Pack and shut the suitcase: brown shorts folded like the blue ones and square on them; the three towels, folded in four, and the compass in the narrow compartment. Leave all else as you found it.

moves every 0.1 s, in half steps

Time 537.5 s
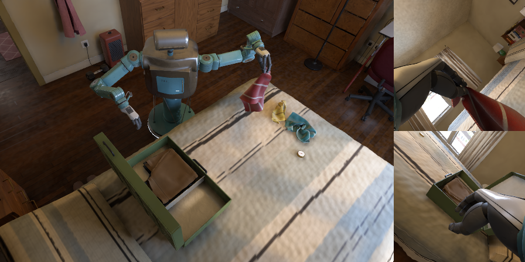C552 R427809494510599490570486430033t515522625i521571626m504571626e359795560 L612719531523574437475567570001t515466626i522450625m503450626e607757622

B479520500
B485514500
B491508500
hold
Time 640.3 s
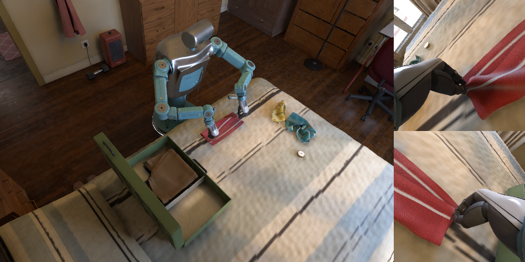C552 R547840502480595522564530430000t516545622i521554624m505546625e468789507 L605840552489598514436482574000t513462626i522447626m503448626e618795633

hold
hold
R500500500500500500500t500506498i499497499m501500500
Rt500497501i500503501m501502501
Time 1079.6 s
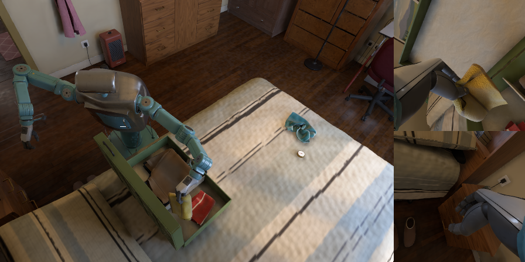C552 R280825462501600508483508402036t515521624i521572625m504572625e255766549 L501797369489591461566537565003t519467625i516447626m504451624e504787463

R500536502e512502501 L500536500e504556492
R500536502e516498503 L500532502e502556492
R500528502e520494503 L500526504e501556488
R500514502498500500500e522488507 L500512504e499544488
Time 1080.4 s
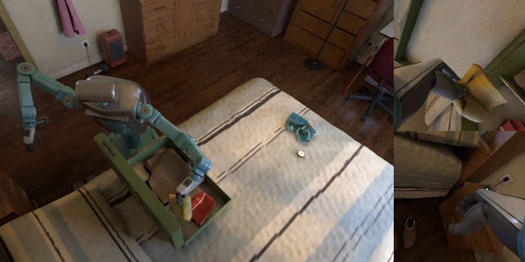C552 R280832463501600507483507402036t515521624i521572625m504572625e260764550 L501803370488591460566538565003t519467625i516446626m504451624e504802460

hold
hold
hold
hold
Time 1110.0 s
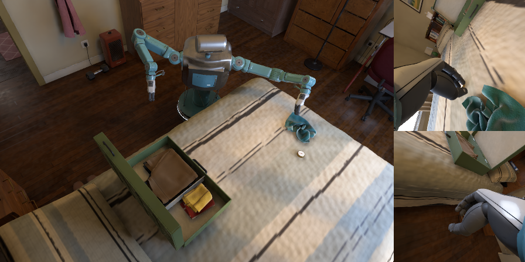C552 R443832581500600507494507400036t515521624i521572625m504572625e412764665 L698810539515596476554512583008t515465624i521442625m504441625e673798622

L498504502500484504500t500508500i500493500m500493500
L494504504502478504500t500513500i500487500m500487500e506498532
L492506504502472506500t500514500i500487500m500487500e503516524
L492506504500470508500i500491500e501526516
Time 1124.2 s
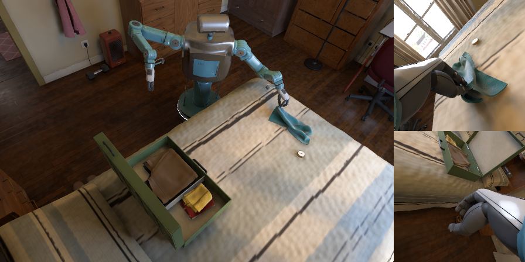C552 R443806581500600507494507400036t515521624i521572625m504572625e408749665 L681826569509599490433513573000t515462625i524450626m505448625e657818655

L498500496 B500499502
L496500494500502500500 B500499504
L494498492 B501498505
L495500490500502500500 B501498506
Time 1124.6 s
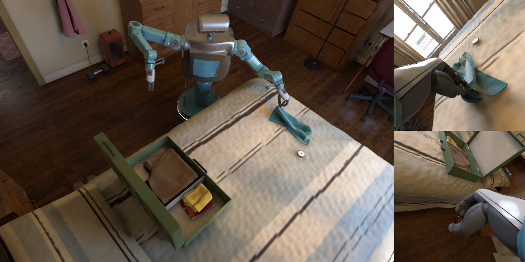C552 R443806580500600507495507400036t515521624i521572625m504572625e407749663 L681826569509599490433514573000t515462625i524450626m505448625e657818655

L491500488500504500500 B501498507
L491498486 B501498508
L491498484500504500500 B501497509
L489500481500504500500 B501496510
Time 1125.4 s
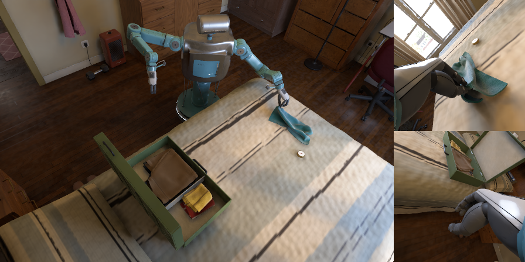C552 R448806573500600507502507400036t515521624i521572625m504572625e406749654 L681826569510599491433513573000t515462625i524450626m505448625e657817656

L483500473500506500500 B502495515
L481500471500506500500 B502495516
L480498469500508500500 B502494517
L480500467498508500500 B502494518
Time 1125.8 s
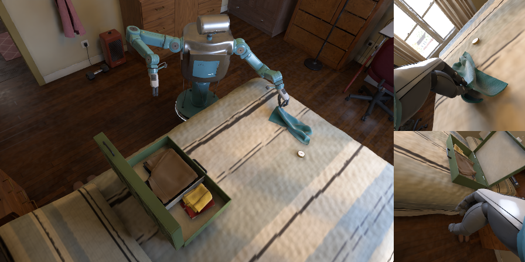C552 R451806567499600507506507400036t515521624i521572625m504572625e406749647 L681826569510599491433513573000t515462625i524450626m505448625e657816656

L480500465498508500500 B502494519
L478500465500508500500 B502494520
L478500465500508502500 B502494521
L478500463500510502500 B502493521
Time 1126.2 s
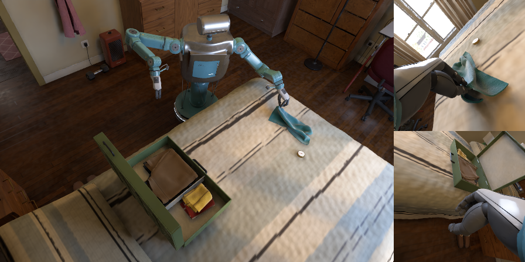C552 R456806562499600507512507401036t515521624i521572625m504572625e407749638 L682826569510599490433514573000t515462625i524450626m505448625e657815657

L476500461500510500500 B502493522
L474500461500510500500 B502493522
L474500459498510500500 B503493523
L474500459498510500500 B503493523
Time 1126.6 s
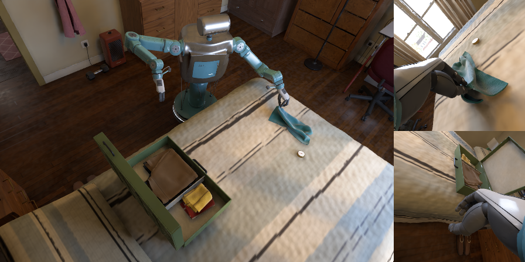C552 R461806556498600507518507402036t515521624i521572625m504572625e407749628 L682826570509599490433513573000t515462625i524450626m505448625e655815657

L474500457500510500500 B502493524
L474498459500510500500 B502492524
L474498459500510500500 B503492524
L474500457500510500500 B503492524
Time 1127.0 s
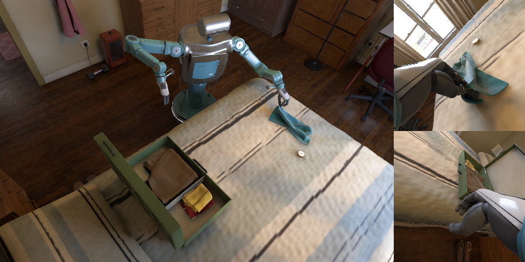C552 R469806548498600507526507404036t515521624i521572625m504572625e409749617 L682826570510599490433514573000t515462625i524450626m505448625e653815657

L474502455500510500500 B502492525
L472500457498510500500 B502492525
L472498457498510500500 B503492525
L472500455500510500500 B503492524
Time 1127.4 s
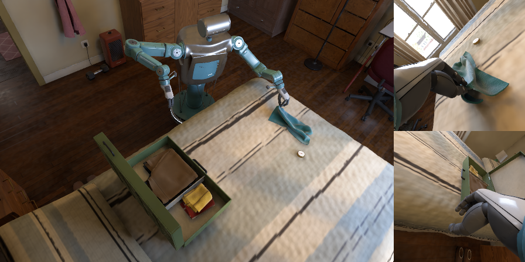C552 R477806542497600506534507406036t515521624i521572625m504572625e412749606 L682826570510599490433514573000t515462625i524450626m505448625e651815657

L474500455500510500500 B503493524
L472498457500510500500e493492470 B502493524
L474500459500510500500 B502492525
L474500459500510500500 B503492524
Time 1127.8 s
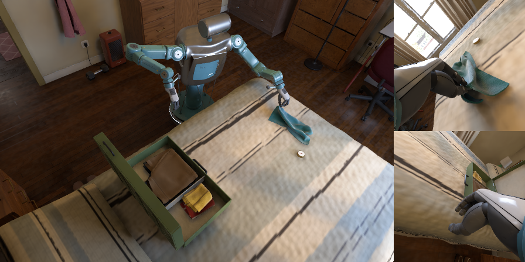C552 R485806537497600506541507409036t515521624i521572625m504572625e415749595 L682826570510599490432513572000t515462625i524450626m505448625e649813657

L474500457498510500500 B503492524
L474500457498510500500 B503493523
L474500461500510500500 B502493523
L476500461500510500500 B502493523
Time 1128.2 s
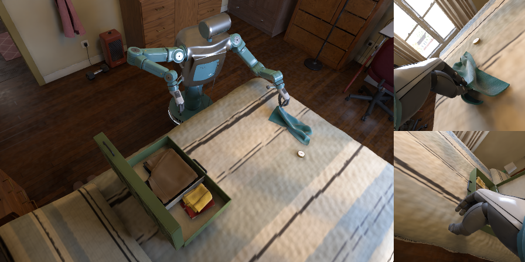C552 R493806532496600506547507412036t515521624i521572625m504572625e419749585 L682826570510599490433514573000t515462625i524450626m505448625e646813656

L476500461500508500500 B502493522
L476498461500508500500 B502493521
L478500463500508500500 B502494520
L480500465500510500500 B502494520
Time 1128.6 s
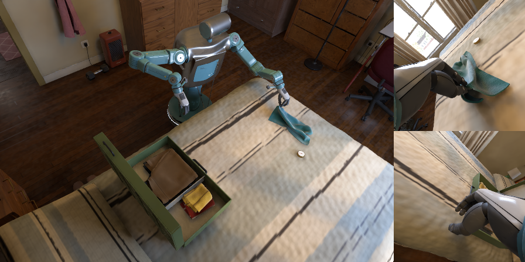C552 R500806528496600506553507415036t515521624i521572625m504572625e423749577 L683826570510599490432514572000t515462625i524450626m505448625e643812656

L480500467500508500500 B502494519
L480498467498508500500 B502494519
L480500469498508500500 B502494518
L482500469500508500500 B502495517
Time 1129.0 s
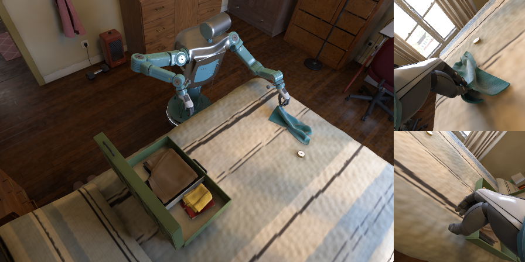C552 R507806525496600506557507418036t515521624i521572625m504572625e427749569 L683826571510599490432514572000t515462625i524450626m505448625e641811656

L483500471500506500500 B502495516
L485500473500506500500 B502495515
L485500475500506500500 B501495514
L487500477500504500500 B501496512
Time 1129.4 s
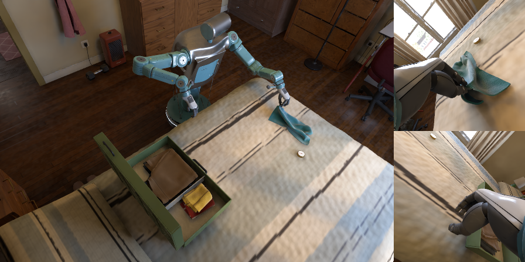C552 R513806523495600505561507421036t515521624i521572625m504572625e431749563 L683826571510599490432514572000t515462625i524450626m505448625e640810656

L487498479500504500500 B501497511
L489498481500504500500 B501497511
L491500484500504500500 B501497510
L491500486500504500500 B501497508
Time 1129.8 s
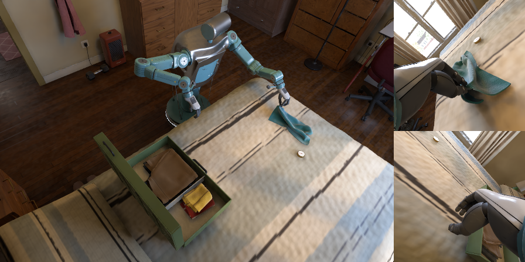C552 R517806522495600505564507423036t515521624i521572625m504572625e434749559 L683826571510599490432514572000t515462625i524450626m505448625e638809656

L491500486500504500500 B501497507
L493500490 B501498506
L494500492 B500499505
L498500494500502500500 B500499504
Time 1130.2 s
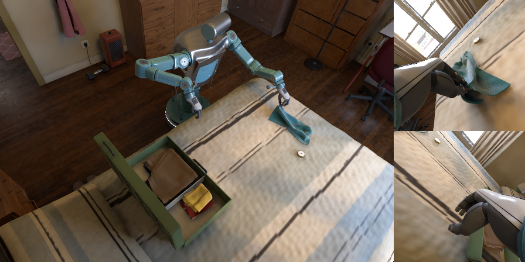C552 R519806521495600505565507425036t515521624i521572625m504572625e436749557 L683826571510599491432513572000t515462625i524450626m505448625e638809656

L498500496 B500499503
hold
L498500498
hold
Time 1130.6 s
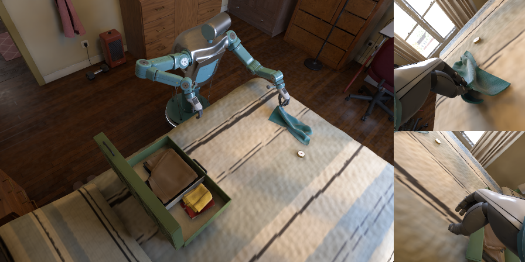C552 R520806521495600505566507425036t515521624i521572625m504572625e436749556 L683826571510599490432514572000t515462625i524450626m505448625e637809656

hold
hold
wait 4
R502500500m500501500 L498500500
R514502503500496500500t500498500i500502500m500502500 L492500502
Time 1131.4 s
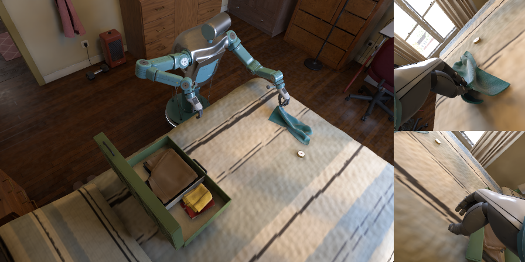C552 R521806521495600505566507425036t515521624i521572625m504572625e436749556 L683826571510599490432514572000t515462625i524450626m505448625e637809656

R530506505500492500500 L486500505
R542508506498490498500e524624457 L480500507
R548508504498488498500e546658454 L476500507502502502500
R554508507498486498500e564642459 L472498507
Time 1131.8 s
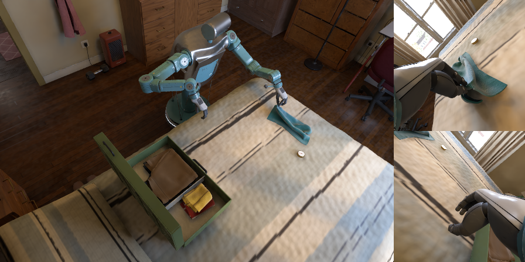C552 R529808522496600504572505431040t515520624i521574625m504574625e441772548 L678825572509599491433513573000t515462625i524450626m505448625e637810657

R562510511498484498500 L470498509
R566510511498484498500 L469500511500502502500
R566508509496484498500 L467498510
R566510509496484498500 L468498508502502502500
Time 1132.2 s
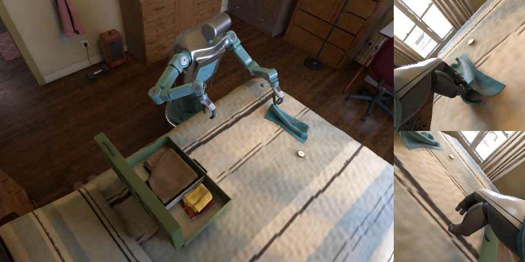C552 R543810524497600502580503439040t515520624i521574625m504574625e457789542 L671825574508599491433512574000t515462625i524450626m505448625e635813659

R566510511498484496500 L468500508502502502500
R564510511498484496500 L468500508502502502500
R564510509498484496500 L467498510
R564512509498484498500 L465500510502502502500
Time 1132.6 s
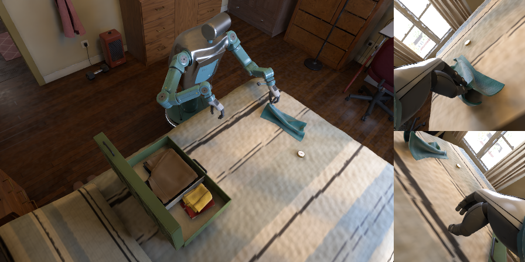C552 R557812526499600501586501449040t515520624i521574625m504574625e470796539 L664825576507599492434511574000t515462625i524450626m505448625e634816660

R564514509498484498500 L464500508502502502500
R564516509498486498500 L460500508502504502500
R564516509498488496500 L457502510502504502500
R564518509500486496500 L457502510502504502500
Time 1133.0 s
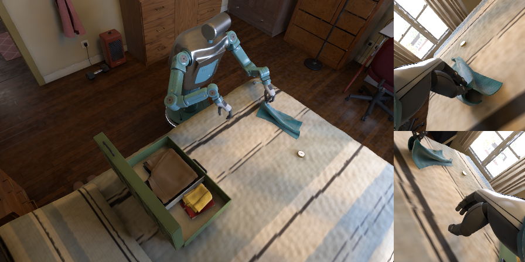C552 R571815528501600500591499458040t515520624i521574625m504574625e482800538 L656825578506600493436509576000t515462625i524450626m505448625e632818661

R562518509500486498500 L458502508502504502500
R562518509498486498500 L456502508504504502500
R564518509498488498500 L456502508504504502500
R564518509498488498500 L458502508502504502500
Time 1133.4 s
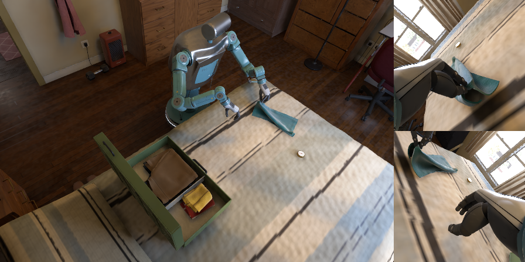C552 R584819530502600500595498468040t515520624i521574625m504574625e494802539 L646826580505600495438507578000t515462625i524450626m505448625e630820662

R562518509498486498500 L457502510502504502500
R556514507500488496500 L462502508502504502500
R546512506500490498500 L470502507502502502500
R530508503 L480502503502502502500
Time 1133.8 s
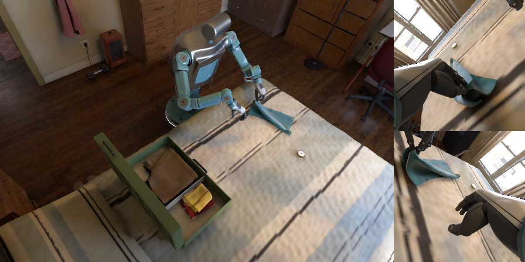C552 R595822531503600499597497476040t515520624i521574625m504574625e503803540 L639826582503600496439506579000t515462625i524450626m505448625e628822662

R512504503498498498500 L490500502
hold
R500500500
hold
hold
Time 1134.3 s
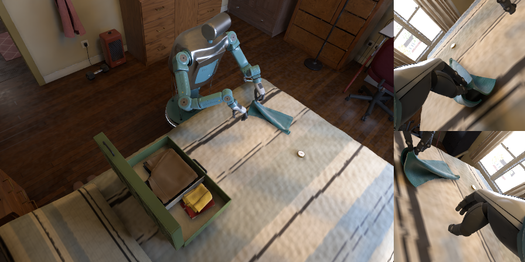C552 R596823531503600499597496476040t515520624i521574625m504574625e504803541 L638826582503600496440505580000t515462625i524450626m505448625e627822662

Le520486509
Le545466520
Le561450525
Le563442525
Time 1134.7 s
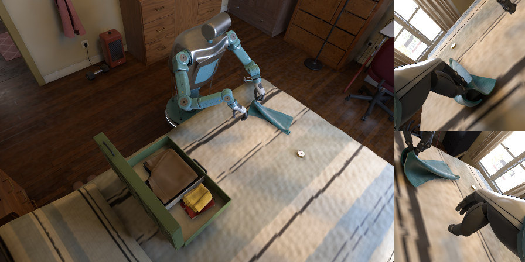C552 R596822531504600499597496476040t515520624i521574625m504574625e504803541 L638826582503600496440505580000t515462625i524450626m505448625e635816665

Le559436523
Le553432519
Le547432514
Le541430512
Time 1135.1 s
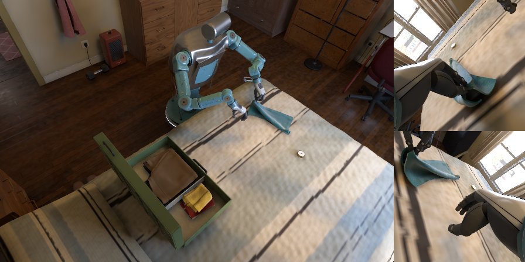C552 R596823531503600499597496476040t515520624i521574625m504574625e504803541 L638826582503600496440505580000t515462625i524450626m505448625e646802669

Le536428510
Le530428505
Le526428503
Le520430501
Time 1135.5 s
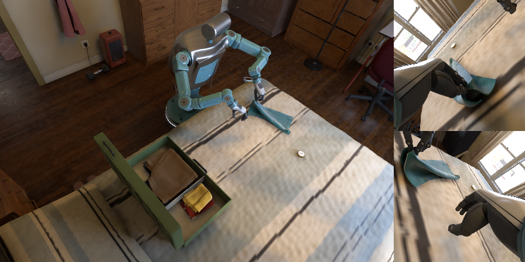C552 R596823531503600499597496476040t515520624i521574625m504574625e504803541 L638826582503600496440505580000t515462625i524450626m505448625e653787670

hold
Le504482500
L500502500
hold
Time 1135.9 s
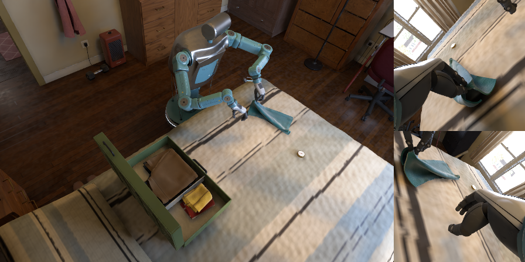C552 R596823531503600499597496476040t515520624i521574625m504574625e504803541 L638826582503600496440505580000t515462625i524450626m505448625e654781670

hold
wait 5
R507504510 L502500502
R519506521 L506500504500502500500
R530510534502502502500 L508500508500506500500
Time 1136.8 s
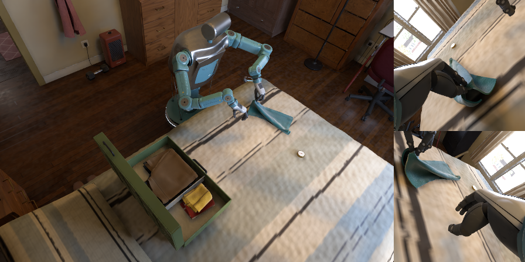C552 R598823533503600499597496476040t515520624i521574625m504574625e506804541 L639826582503600496440505580000t515462625i524450626m505448625e655781670

R538512542 L509500510500508500500
R540514546500502500500 L509502510500508500500
R540514546500504500500 L512502509500506500500
R540514544 L512502509500506500500
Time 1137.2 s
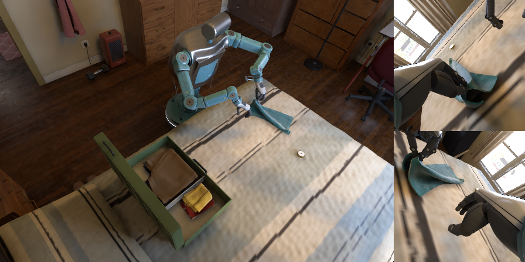C552 R605826541503600499597497474040t515520624i521574625m504574625e514806545 L640827584503600496444505583000t515462625i524450626m505448624e655781674

R542512544500502500500 L512500509500508500500
R542512546500502500500 L509500510500508500500
R540514546500504502500 L509502510500508500500
R538518544 L511502511500508500500
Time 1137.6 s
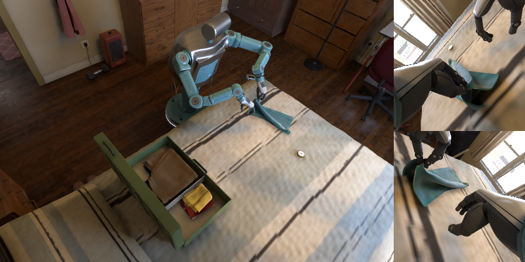C552 R615829552501600500596498472040t515520624i521574625m504574625e523807550 L643827586503600496450505586000t515462625i524450626m505448624e656780678

R538520542500502500500 L513502511500508500500
R538524542500502500500 L513502511500510500500
R536528542500504500500 L515502513500512500500
R534532542500504502500 L515502513500512500500
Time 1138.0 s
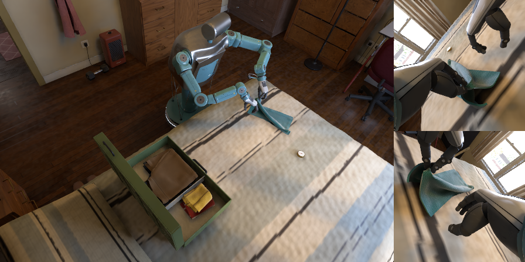C552 R623834561501600500595499470040t515520624i521574625m504574625e531808556 L646827588503600495456505590000t515462625i524450626m505448624e656780683

R532532542 L513504513498512500500
R528526533500502500500 L511504511500510502500
R521518525e517498515 L510502508500508502500
R511510513
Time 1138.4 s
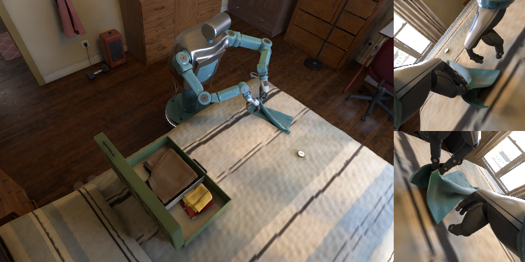C552 R628840568500600500595500468040t515520624i521574625m504574625e536809561 L648828591501600495463505593000t515462625i524450626m505448624e656779687

hold
hold
hold
R502504506500508500500 L500500500500504498500
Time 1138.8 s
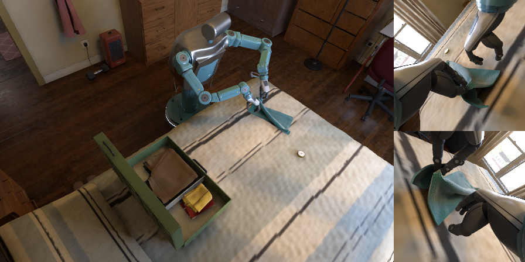C552 R629840569500600500595500468040t515520624i521574625m504574625e536809562 L649828591502600495463505593000t515462625i524450626m505448624e656779687

R503508512500514498500 L500500500500508498500
R507512518500522498500 L500500502500512500500
R509514522498526496500e515504519 L500500500500516500500
R509516522498528496500e515496513 L502500500500516500500
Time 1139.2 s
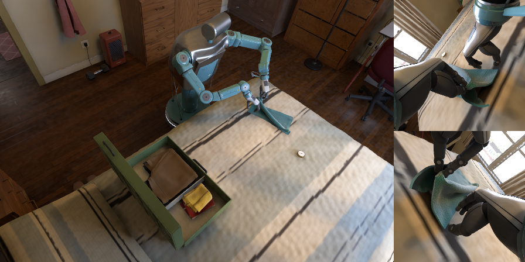C552 R631843573502600499588498452040t515520624i521574625m504574625e538810565 L649828591502600495473506596000t515462625i524450626m505449624e656779688

R509518520498526496500e516490509 L500502500502516500500
R505522516498518498500e512490505 L500500500500514500500
R504528508498510498500e506492498 L500500500500512500500
R502526504e502494496 L500500500500510500500
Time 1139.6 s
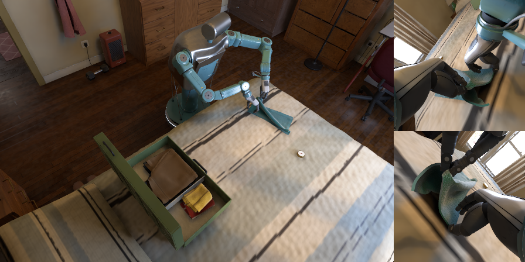C552 R632848575504600498582495442040t515520624i521574625m504574625e541808566 L649828591501600495482505598000t515462625i524450626m505449624e656778689

R502518502500504498500e502496496 L500500500500508500500
R500510502e502498498
hold
hold
hold
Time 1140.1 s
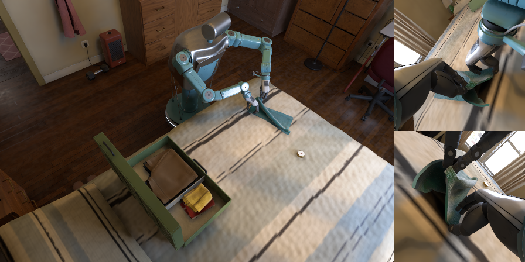C552 R632850576505600498581495441040t515520624i521574625m504574625e541808566 L649828591501600495485505599000t515462625i524450626m505449624e656778689

Rt500503500i500497500m500497500
R500502500t500506500i500495500m500495500
R500504500i500495500m500495500
R500504500t500505500i500494500m500495500
R500504500t500504500i500494500m500495500
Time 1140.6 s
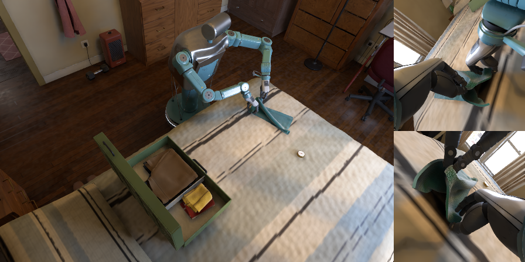C552 R632850576505600498581495441030t515525624i521570626m504569625e541808566 L649828591501600495485505599000t515462625i524450626m505449624e656778689

R500506500t500504500i500494500m500495500
Rt500504500i500493500m500495500
Rt500505500i500493500m500494500
Ri500492499m500494500
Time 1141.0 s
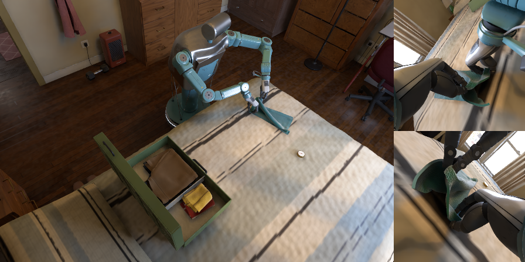C552 R632850575505600497581494441020t515529625i522565626m504564626e541808566 L649828591501600495485505599000t515462625i524450626m505449624e656778689

Rt500505500i500491499m500494500
Rt500505500i499491499m500494500
Rt500506499i499492499m500494499
Rt500506499i500492499m500494499
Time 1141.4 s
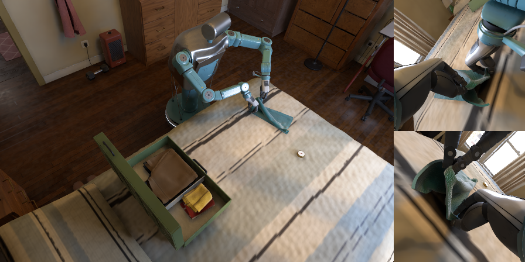C552 R632850576505600497581494441009t515533625i521558626m504558626e541808566 L649828591501600495485505599000t515462625i524450626m505449624e656778689

R498508502500500502500t500506499i500496499m500494499
Rt500505500i500498499m500495500
R496506502t500505500m500495500
Rt500502499i500496499m500499499
